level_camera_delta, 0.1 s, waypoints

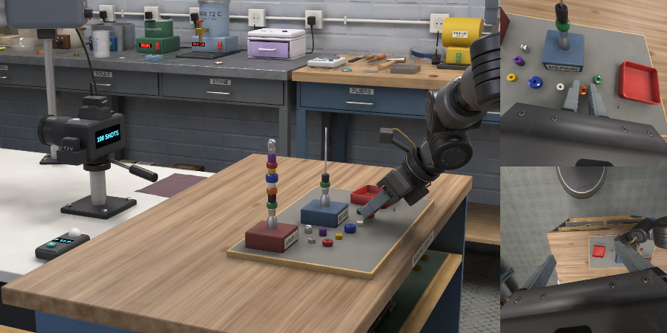R 462 130 1627, 0 100 0, -25 0 -97, 110. L 224 482 1508, -59 71 39, 55 0 83, 17. Camera 517, 0 25 97, 100 1 0

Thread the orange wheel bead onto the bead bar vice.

R500500500 L491442500500499500491
